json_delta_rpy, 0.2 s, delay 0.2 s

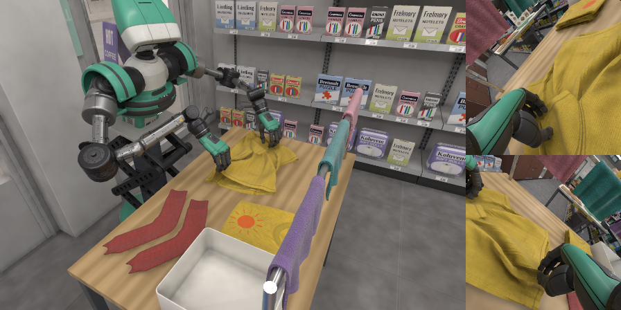R 478 -121 65, 1 0 -100, 100 0 1, 0, tips 17 43 121, 21 58 124, 4 58 124, -12 56 122, -28 58 109. L 553 167 29, -1 1 -100, -91 42 1, 30, tips 15 -25 125, 21 -69 125, 4 -70 125, -13 -70 122, -28 -72 110. Base. Camera 919 -850 666, -39 74 -55, 89 46 -2

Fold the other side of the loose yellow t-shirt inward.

{"left": {"position": {"x": -0.3, "y": 0.4, "z": -2.4}, "grip": 0.42, "thumb": {"thumb_x": 0.0, "thumb_y": 2.1, "thumb_z": 0.0}, "index": {"index_x": 0.0, "index_y": -2.7, "index_z": 0.0}, "middle": {"middle_x": 0.0, "middle_y": -2.3, "middle_z": 0.0}, "ring": {"ring_x": 0.0, "ring_y": -1.7, "ring_z": 0.0}, "little": {"little_x": 0.0, "little_y": -2.6, "little_z": 0.0}}}
